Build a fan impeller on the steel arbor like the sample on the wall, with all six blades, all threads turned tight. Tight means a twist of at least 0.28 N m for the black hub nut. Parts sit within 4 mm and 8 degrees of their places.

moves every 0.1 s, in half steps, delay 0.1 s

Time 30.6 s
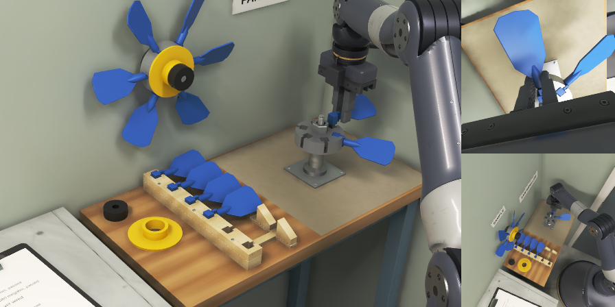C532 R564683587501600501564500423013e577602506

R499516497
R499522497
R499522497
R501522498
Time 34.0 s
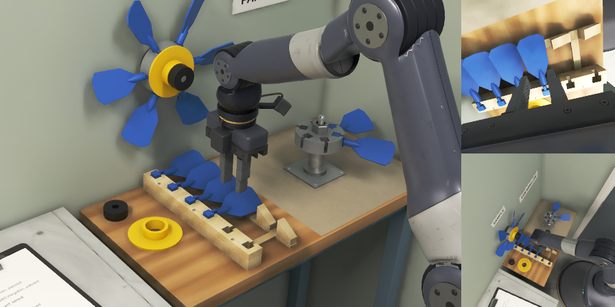C532 R509692532500600501564500423030e556588477

R493522490
hold
hold
R502498501
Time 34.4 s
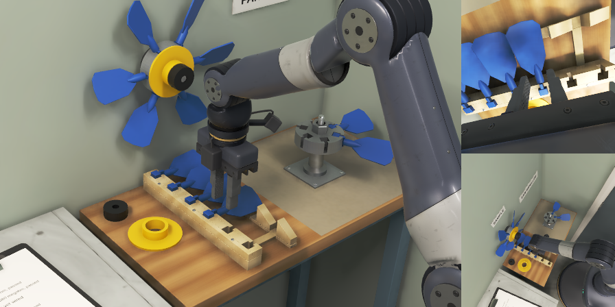C532 R506697530500600501564500423030e553589478

hold
hold
R502500501
hold
R502500501
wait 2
R500512496
R497526492
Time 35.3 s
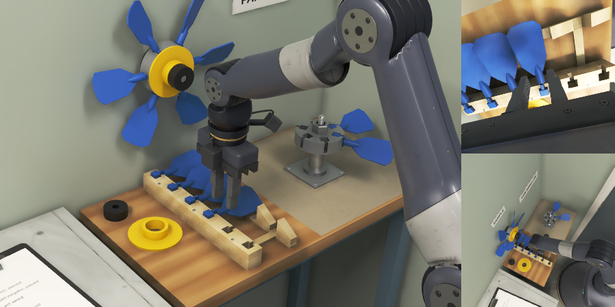C532 R506697530500600501564501423030e553589478

R493532490
R492526492
R497516497
hold
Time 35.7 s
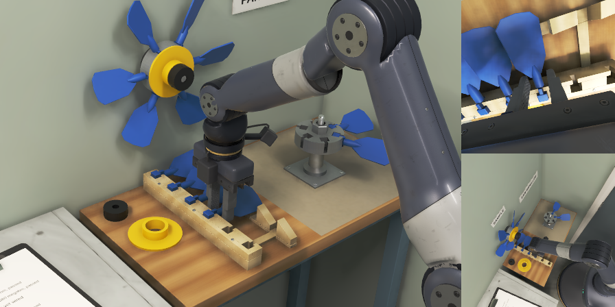C532 R505704528500600501564500423030e550591480

hold
R503498499500500500470
hold
hold
hold
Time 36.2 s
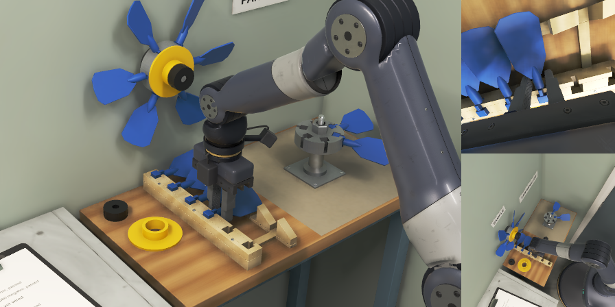C532 R505704528500600500564500423019e550592480

hold
hold
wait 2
R503480499
R504462502
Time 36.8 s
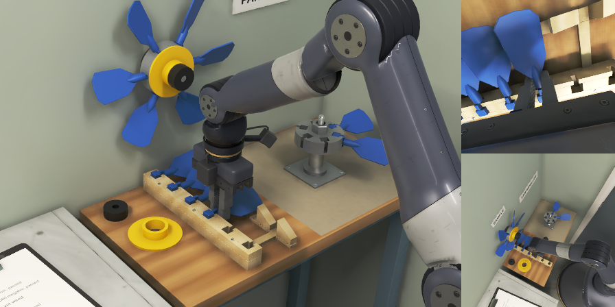C532 R504704528500600500564500423013e550592480

R510452513500496500500
R518450528500490500500
R532452551500480500500
R544452574500474500500
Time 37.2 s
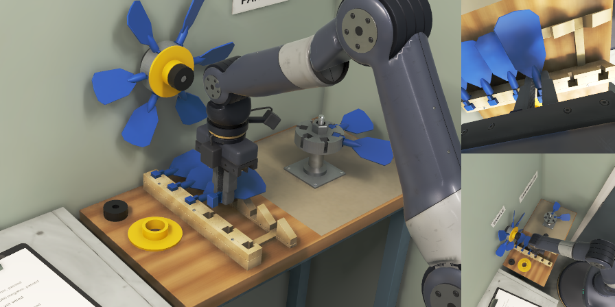C532 R506695531500600500567500426013e554589478

R550456585500470500500
R553460589500468500500
R554462587500466500500
R553460584502466501500
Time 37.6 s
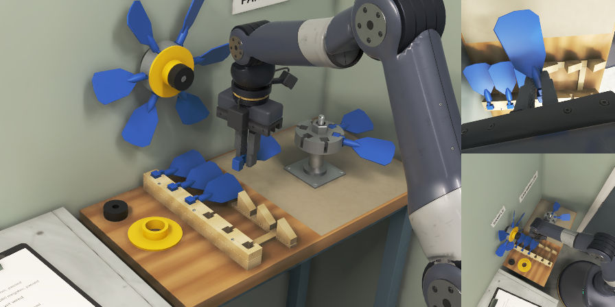C532 R517685549500600500582500442013e559590484

R554458585503464499500
R556458581501462498500
R559456580500460500500
R561454579500460500500
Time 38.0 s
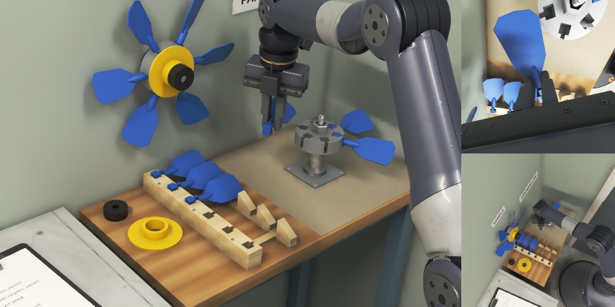C532 R529676567500600500594501467013e564594493

R563454576502458501500
R562462573502456501500
R557492564501460498500
R545528551501468498500
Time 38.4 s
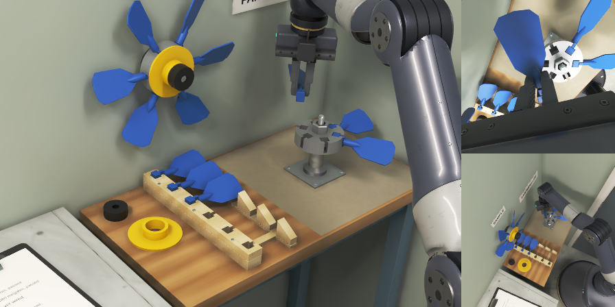C532 R543667584498600501600502498013e569602503

R529552533500478500500
R515562515502488501500
R507558503
R503544499
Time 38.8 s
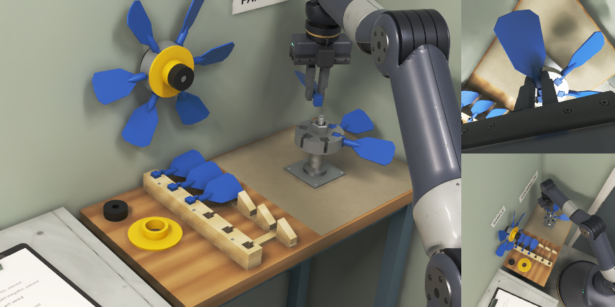C532 R550677592499600500599501516013e571609510

R501524498500500500500
hold
hold
hold
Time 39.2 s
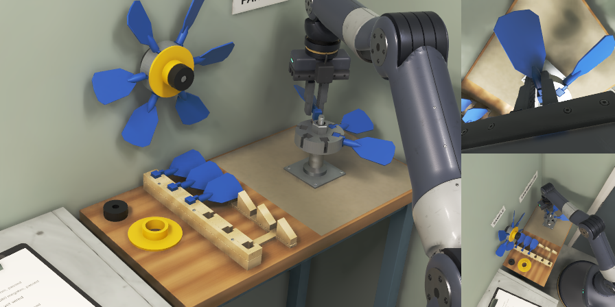C532 R550683592499600500599501516013e571610511

hold
hold
R499498497
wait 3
R500506496
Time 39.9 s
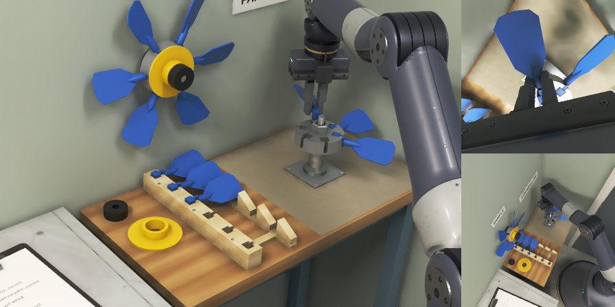C532 R550683592499600500599501516013e571610511

R500516496
R499522497
R499522497
R501522498
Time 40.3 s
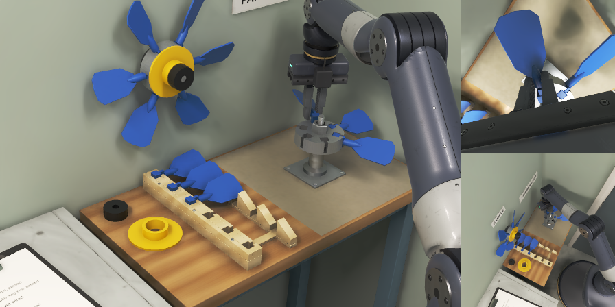C532 R550687592499600500599501516013e571611511

R501520498
R501512498
hold
hold
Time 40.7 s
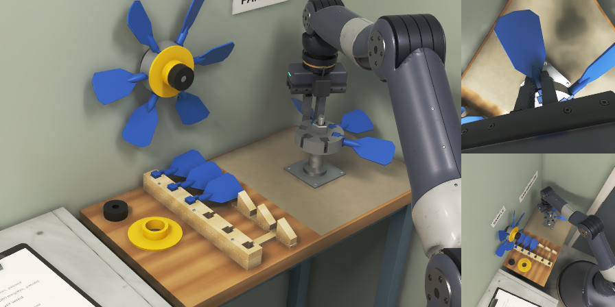C532 R550691592499600500599501516013e571612512

R501498498500500500517
hold
hold
hold
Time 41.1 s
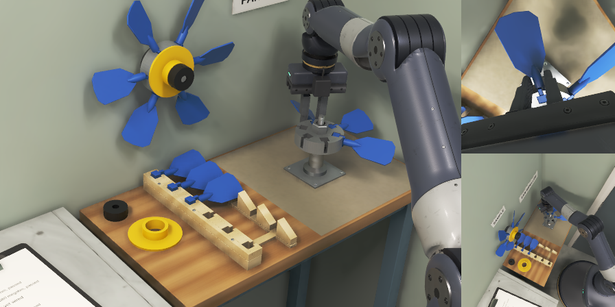C532 R550691592499600500599501516026e571612512

R502490496
R502474496
R500456496
R499442493
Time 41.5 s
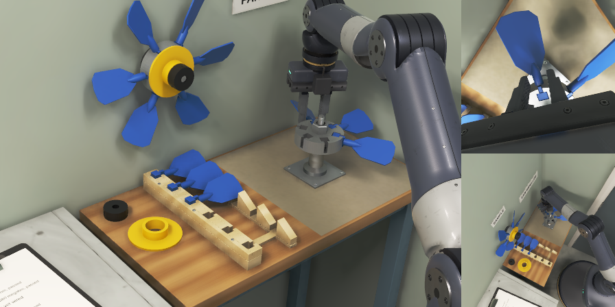C532 R550688592499600500599501516030e571611511

R496440474500506500500
R492444444500516500500
R488456418500522500500
R484476403500526500500
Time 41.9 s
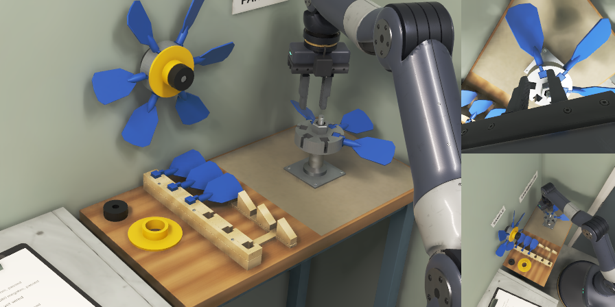C532 R548677586499600500599501511030e571603505

R478494401500528500500
R471504402500532500500
R457512409500536500500
R443518420498538499500
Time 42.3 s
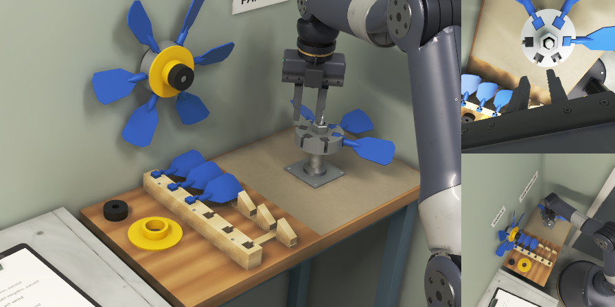C532 R543674565499600501599501489030e571589489

R429524432497540501500
R420526443499542502500
R415530456500544500500
R412532466500544500500
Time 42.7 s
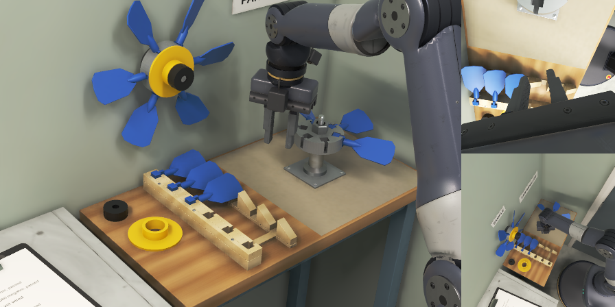C532 R528679550499600501592501460030e565586482

R413534470499540502500
R418534473499538502500
R428536475499534502500
R440536478499526502500
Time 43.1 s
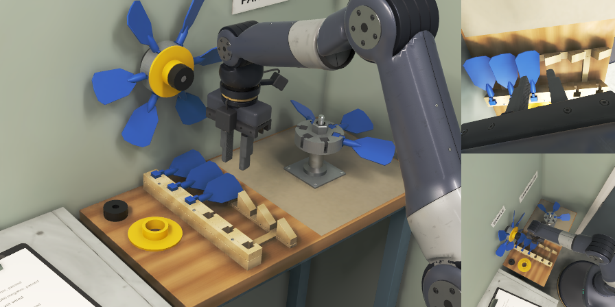C532 R508687544500600500575500434030e555591483

R455538483500518500500
R477536488
R491528492
hold
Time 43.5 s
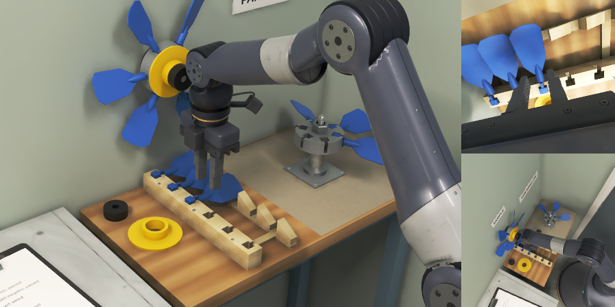C532 R498694540500600500565500424030e548596485

hold
R503498499
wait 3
R502498501
R504498502500502500500
